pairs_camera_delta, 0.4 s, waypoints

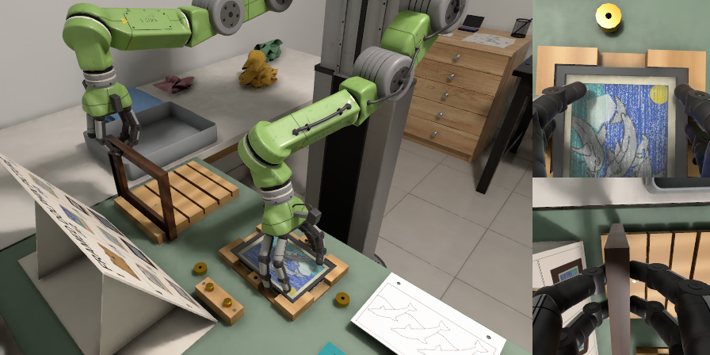R -333 -70 853, -1 81 58, 69 -42 59, 4, tips 18 -9 146, 18 11 146, -18 12 146, -18 -8 145. L 65 177 750, 27 92 28, -72 39 -57, 78, tips 19 55 149, 18 -39 148, -18 -71 146, -18 70 146. Base. Camera 610, 0 -82 -58

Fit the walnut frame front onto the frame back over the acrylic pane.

R: position x=+0 y=-1 z=-1 rotation rx=-0.4 ry=-0.1 rz=+0.1 grip=-4 thumb thumb_x=+0 thumb_y=+28 thumb_z=-17 index index_x=+0 index_y=-40 index_z=-27 middle middle_x=+0 middle_y=-40 middle_z=-28 ring ring_x=+0 ring_y=+37 ring_z=-26 | L: position x=+0 y=+1 z=+1 rotation rx=+0.9 ry=+0.7 rz=-0.1 grip=-1 thumb thumb_x=+0 thumb_y=+0 thumb_z=+0 index index_x=+0 index_y=+0 index_z=+0 middle middle_x=+0 middle_y=+23 middle_z=+5 ring ring_x=+0 ring_y=-22 ring_z=+4
